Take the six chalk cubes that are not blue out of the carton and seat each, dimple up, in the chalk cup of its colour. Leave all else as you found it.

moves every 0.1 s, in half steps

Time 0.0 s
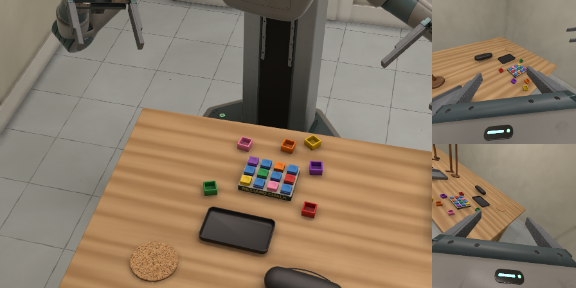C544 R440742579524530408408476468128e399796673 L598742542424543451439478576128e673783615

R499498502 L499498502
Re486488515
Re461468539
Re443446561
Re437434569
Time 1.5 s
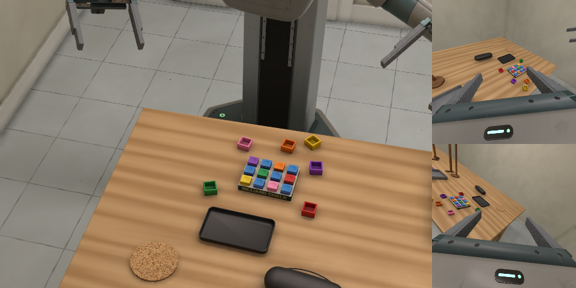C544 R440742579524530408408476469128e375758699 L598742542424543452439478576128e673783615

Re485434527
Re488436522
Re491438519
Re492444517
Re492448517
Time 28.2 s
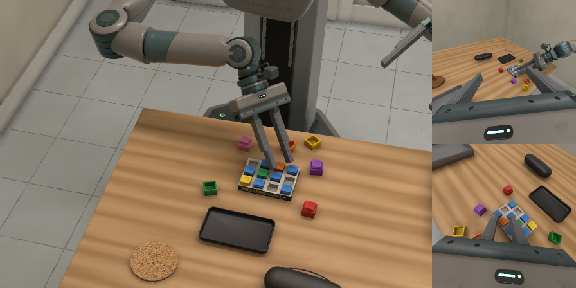C544 R535793534532572438411500454033e437754611 L598742541424543452439478576128e673783615

hold
R499500502
R499498502500500500493
hold
hold
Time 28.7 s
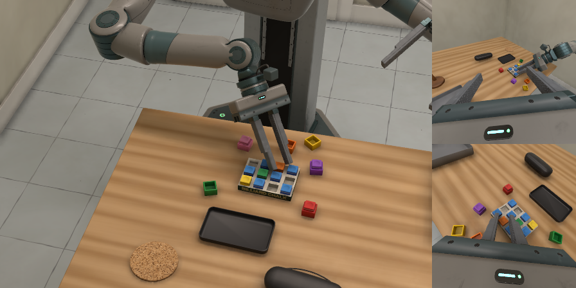C544 R535794534532572438411500454030e437755611 L598742542424543452439478576128e673783615

hold
hold
R499486502
R499474504
R501456504
R502446506
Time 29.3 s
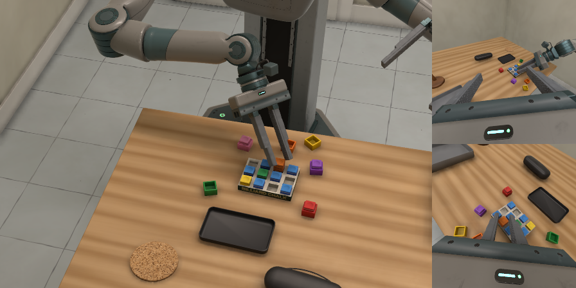C544 R535790534532572438411500454030e436753611 L598742542424543452439478576128e673783615

R509444522500504500500
R513452544500508500500
R525470578498514501500
R533488599498516501500e528494488
R532506595500516500500
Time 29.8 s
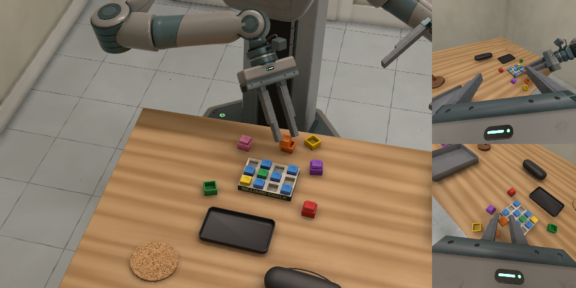C544 R539783547527571435408500461030e439749609 L598742542424543452439478576128e673783615

R525518572500514500500
R513524542
R506522521
R500514508
hold
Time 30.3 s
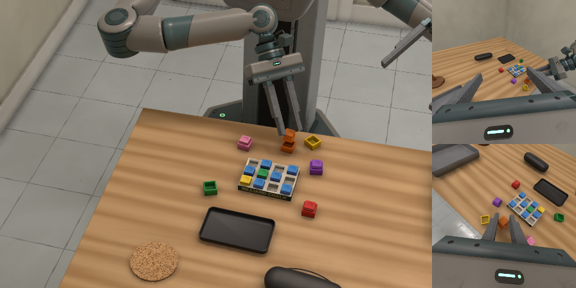C544 R542787554524572434406500466030e442751608 L598742541424543452439478576128e673783615

R499500502500500500500
R499500502
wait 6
R501504502
R501510504502500499500
R501516504
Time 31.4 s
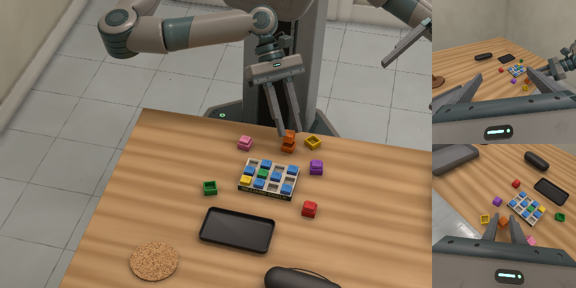C544 R542788554524572435406500466030e442752608 L598742542424543452439478576128e673783615

R499518504
R499518502
R499520502
R499520502
R499518502
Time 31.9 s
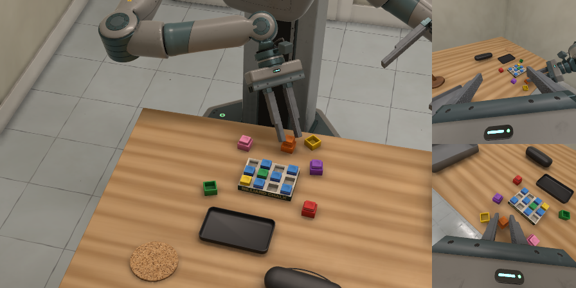C544 R542793554524572435406500466030e442755609 L598742542424543452439478576128e673783615

hold
R499504502
hold
hold
R501498502500500500510
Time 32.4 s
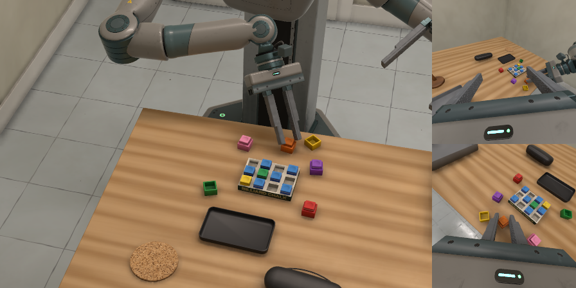C544 R542794554524572435406500466030e442757609 L598742542424543452439478576128e673783615

R501498502500500500503
R501496502
R499482502
R496466499
R488458487498496501500
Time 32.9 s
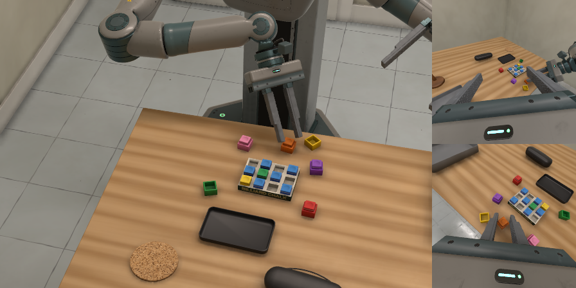C544 R542792554524572435406501466033e442755609 L598742541424543452439478576128e673783615

R476460468498494501500
R457470440500490500500e463466509
R443476419500490500500
R432488405500488500500
R432496405498488499500
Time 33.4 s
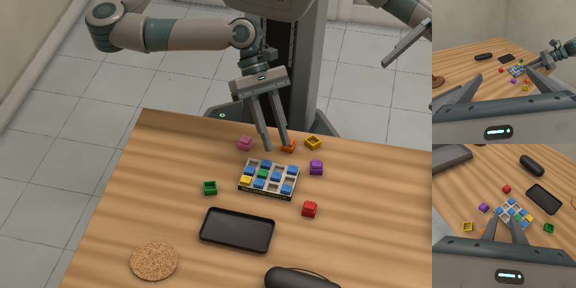C544 R533786541527573437408500460033e435749611 L598742541424543452439478576128e674783615

R444508423498488499500
R458514444498490499500
R478518469
R490516488
R496510499
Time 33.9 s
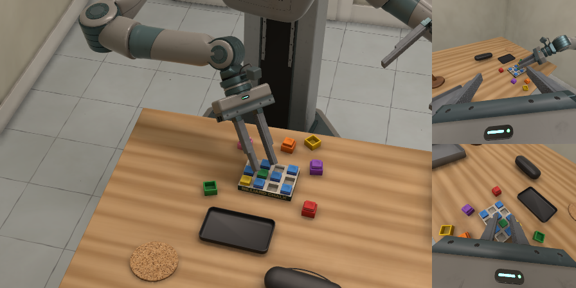C544 R525790529532572438411500454033e431751613 L598742541424543452439478576128e674783615

R499504502
R499500502500500500500
hold
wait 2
R499508502
R499516502
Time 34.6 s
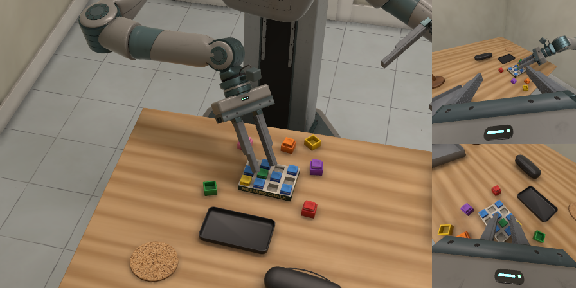C544 R525791529532572438411500454033e431751613 L598742542424543452439478576128e674783615

R499522502
R499518502
hold
hold
hold
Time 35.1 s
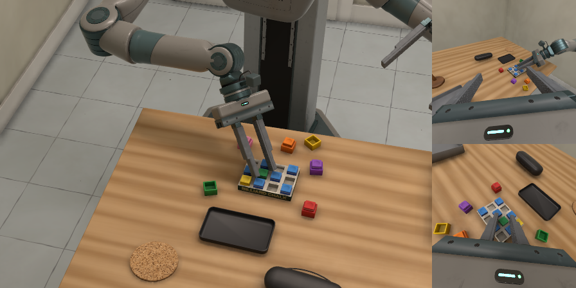C544 R525794529532572438411500454033e431754614 L598742541424543452439478576128e674783615

R499498502500500500493
hold
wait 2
R501496502
R501486502
R501474502
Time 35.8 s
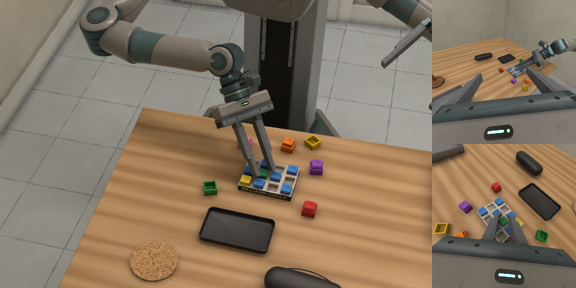C544 R525794529532572438411500454030e431754613 L598742541424543452439478576128e674783615

R499456502e502466493
R497446503500498500500
R481446499500490500500
R458456494500478500500
R426470484499468498500
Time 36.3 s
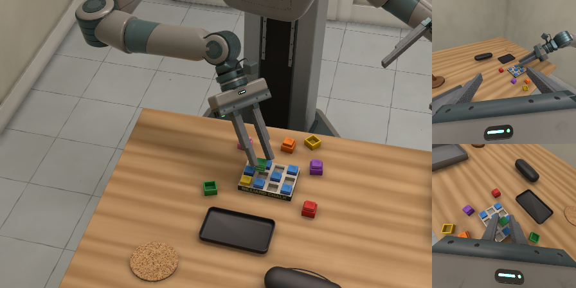C544 R523785528534572440413500450030e428747614 L598742542424543452439478576128e673783615

R402480479499462498500
R386490475499458498500
R386498475499458498500
R406510480498460499500
R431518487498468501500
